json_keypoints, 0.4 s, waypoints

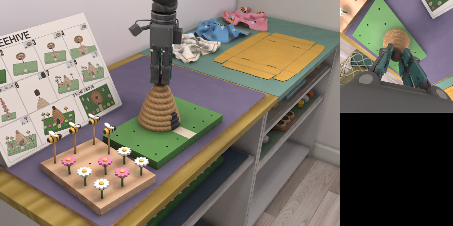R 716 -231 942, 0 0 -100, 23 -97 -1, 26. Camera 350 752 1414, 28 -83 -49, -94 -35 5
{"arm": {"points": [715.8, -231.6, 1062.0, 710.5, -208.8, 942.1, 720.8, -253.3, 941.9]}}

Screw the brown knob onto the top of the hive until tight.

{"arm": {"points": [715.7, -231.0, 1058.7, 707.6, -201.2, 938.9, 721.4, -260.2, 938.6]}}
